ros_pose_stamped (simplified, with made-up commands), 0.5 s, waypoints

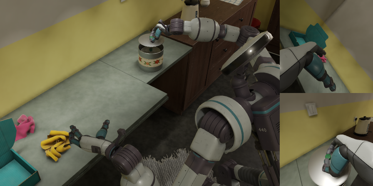R 944 -121 215, 42 47 -78, 76 -65 2, 6, tips 24 39 132, 27 76 134, 9 56 79. L 412 647 313, 88 -43 -20, -43 -90 6, 119, tips 21 13 152, 30 -130 154, 6 -130 154. Base. Camera -382 1009 1205, 60 -47 -64, -62 -79 0
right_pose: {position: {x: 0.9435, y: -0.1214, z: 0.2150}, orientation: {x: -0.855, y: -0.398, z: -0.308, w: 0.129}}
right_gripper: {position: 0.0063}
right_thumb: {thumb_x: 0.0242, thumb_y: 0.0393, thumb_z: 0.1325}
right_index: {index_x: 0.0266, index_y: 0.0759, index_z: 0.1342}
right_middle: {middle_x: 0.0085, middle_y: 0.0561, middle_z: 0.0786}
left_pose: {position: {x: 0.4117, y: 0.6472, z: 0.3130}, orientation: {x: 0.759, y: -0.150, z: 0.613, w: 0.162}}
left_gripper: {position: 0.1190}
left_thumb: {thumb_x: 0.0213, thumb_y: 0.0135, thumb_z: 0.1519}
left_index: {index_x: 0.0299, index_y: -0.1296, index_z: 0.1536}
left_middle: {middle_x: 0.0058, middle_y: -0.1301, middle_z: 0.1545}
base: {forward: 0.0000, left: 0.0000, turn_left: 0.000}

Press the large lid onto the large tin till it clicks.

right_pose: {position: {x: 0.9447, y: -0.1253, z: 0.2107}, orientation: {x: -0.856, y: -0.395, z: -0.309, w: 0.130}}
right_gripper: {position: 0.0000}
right_thumb: {thumb_x: 0.0266, thumb_y: 0.0524, thumb_z: 0.1273}
right_index: {index_x: 0.0288, index_y: 0.0630, index_z: 0.1275}
right_middle: {middle_x: 0.0086, middle_y: 0.0562, middle_z: 0.0786}
left_pose: {position: {x: 0.4121, y: 0.6481, z: 0.3127}, orientation: {x: 0.759, y: -0.149, z: 0.612, w: 0.162}}
base: {forward: 0.0002, left: 0.0000, turn_left: 0.000}
